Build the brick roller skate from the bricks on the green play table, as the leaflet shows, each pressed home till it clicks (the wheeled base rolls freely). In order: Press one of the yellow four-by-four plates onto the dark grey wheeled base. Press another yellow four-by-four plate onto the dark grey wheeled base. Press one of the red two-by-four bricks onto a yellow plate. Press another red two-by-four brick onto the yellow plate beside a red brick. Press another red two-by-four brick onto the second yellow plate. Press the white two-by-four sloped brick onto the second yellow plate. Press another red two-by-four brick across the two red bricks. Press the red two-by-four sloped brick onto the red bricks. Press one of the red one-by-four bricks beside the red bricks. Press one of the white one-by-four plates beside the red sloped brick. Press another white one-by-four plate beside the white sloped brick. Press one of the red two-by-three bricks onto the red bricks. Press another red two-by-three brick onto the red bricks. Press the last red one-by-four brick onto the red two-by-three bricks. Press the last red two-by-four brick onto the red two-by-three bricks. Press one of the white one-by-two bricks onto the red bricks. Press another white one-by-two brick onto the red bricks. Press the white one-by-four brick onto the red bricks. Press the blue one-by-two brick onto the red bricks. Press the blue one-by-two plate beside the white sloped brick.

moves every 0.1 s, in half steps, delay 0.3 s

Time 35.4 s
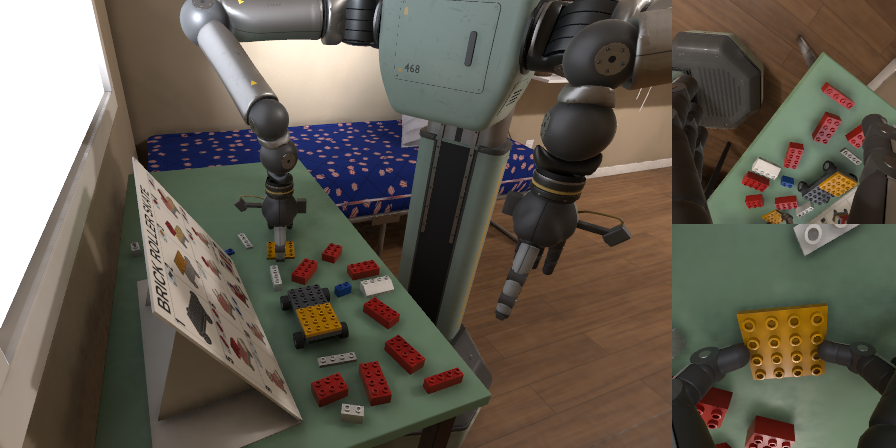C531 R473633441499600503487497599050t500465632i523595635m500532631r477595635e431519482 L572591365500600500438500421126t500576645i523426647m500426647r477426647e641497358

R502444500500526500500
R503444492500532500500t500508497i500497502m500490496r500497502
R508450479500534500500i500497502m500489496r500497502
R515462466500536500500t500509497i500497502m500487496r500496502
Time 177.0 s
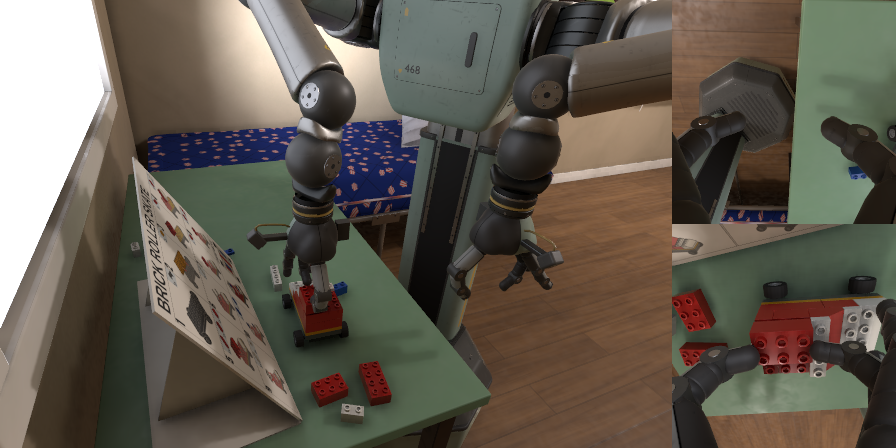C531 R494610375501600498467502594037t500472628i523578645m500527631r477578645e469498436 L563601372500600500405500468058t500539636i523400631m500463637r477398629e627501352

R498524504t500511497m500478490
R499522506
hold
hold
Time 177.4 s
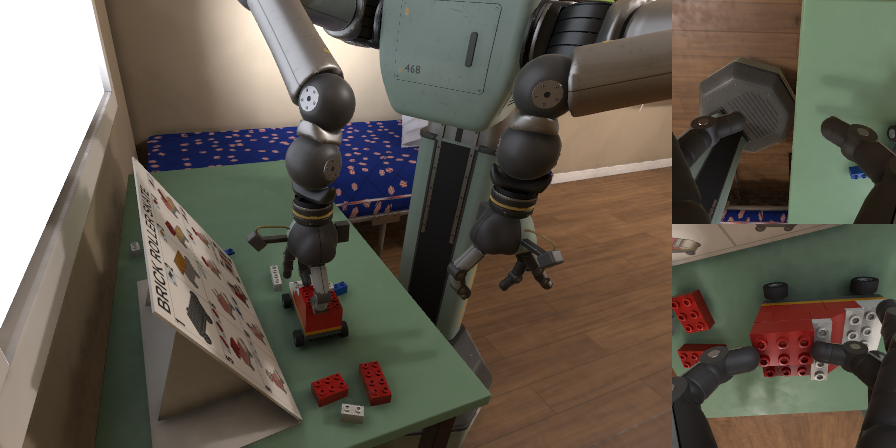C531 R494611375501600497467503594037t500472627i523578645m500528630r477578645e469499436 L563601372500600500405500468058t500539636i523400631m500463637r477398629e627501352

R500512504t500509498m500484495 Lt500498498i500498498m500502498
R500506504t500503500m500494499 L496500498t500495493m500506493
R500502504t500499500m500500501 L477502490t500492494m500505494
R500500504m500501500 L452504483500498500500t500497495m500504496
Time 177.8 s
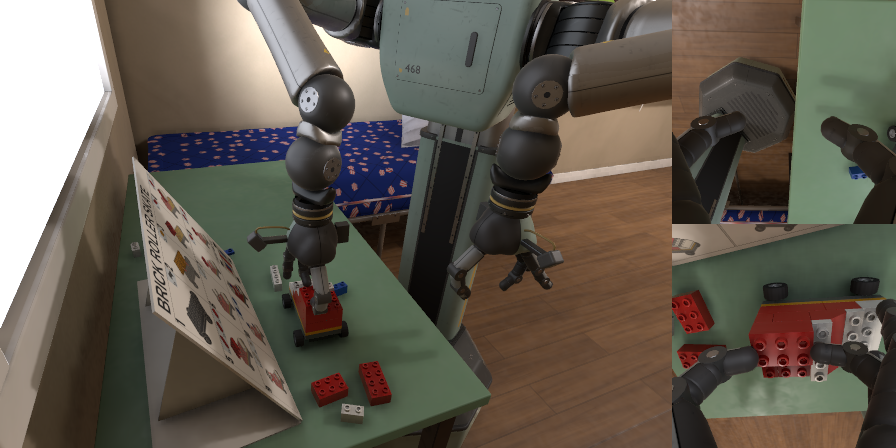C531 R494612375501600497467503594038t500472627i523578645m500527629r477578645e468499436 L563601372500600500405500468058t500538636i523400631m500463637r477398629e627501352

R500498502t500499500 L427508475500496498500t500499498m500504499
Rt500498500m500502500 L412512467500494498500m500505500
Rt500496500m500504500 L406514464500494500500t500499501m500504500
R500494504t500496501m500504501 L406514464500494500500t500498501
